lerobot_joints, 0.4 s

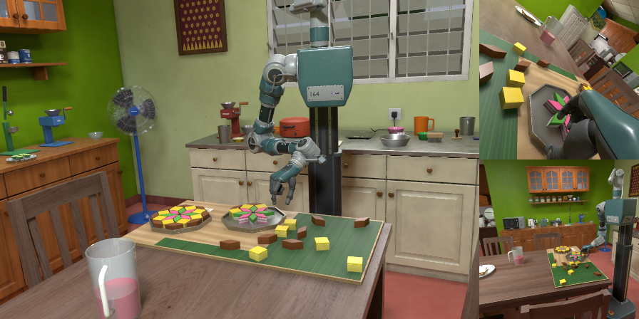R joints -22 20 -42 125 -51 -92 84, 295 -133 821, 17 -16 -97, 72 -65 24, 27, tips 15 17 124, 15 76 125, 7 43 74, -10 41 66, -22 39 59. Torso joints 780. Base. Camera 1658 109 1302, -94 -27 -22, -26 96 -6
{"j1.pos": -22.1, "j2.pos": 20.4, "j3.pos": -41.7, "j4.pos": 125.2, "j5.pos": -51.2, "j6.pos": -91.9, "j7.pos": 84.3, "grip.pos": 29, "thumb_x.pos": 15.0, "thumb_y.pos": 17.2, "thumb_z.pos": 124.4, "index_x.pos": 15.4, "index_y.pos": 76.0, "index_z.pos": 125.0, "middle_x.pos": 6.7, "middle_y.pos": 43.2, "middle_z.pos": 74.3, "ring_x.pos": -9.7, "ring_y.pos": 40.6, "ring_z.pos": 65.9, "little_x.pos": -21.6, "little_y.pos": 39.4, "little_z.pos": 59.2, "t1.pos": 780.4, "forward.pos": 0.0, "left.pos": 0.0, "turn_left.pos": 0.0}

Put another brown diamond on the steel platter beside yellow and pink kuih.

{"j1.pos": -11.9, "j2.pos": 12.1, "j3.pos": -46.2, "j4.pos": 119.9, "j5.pos": -42.1, "j6.pos": -91.1, "j7.pos": 71.8, "grip.pos": 28, "thumb_x.pos": 14.8, "thumb_y.pos": 17.0, "thumb_z.pos": 124.4, "index_x.pos": 15.4, "index_y.pos": 75.5, "index_z.pos": 124.9, "middle_x.pos": 6.7, "middle_y.pos": 43.3, "middle_z.pos": 74.0, "ring_x.pos": -9.7, "ring_y.pos": 40.6, "ring_z.pos": 66.0, "little_x.pos": -21.5, "little_y.pos": 39.4, "little_z.pos": 59.2, "t1.pos": 780.9, "forward.pos": 0.0, "left.pos": 0.2, "turn_left.pos": 0.0}
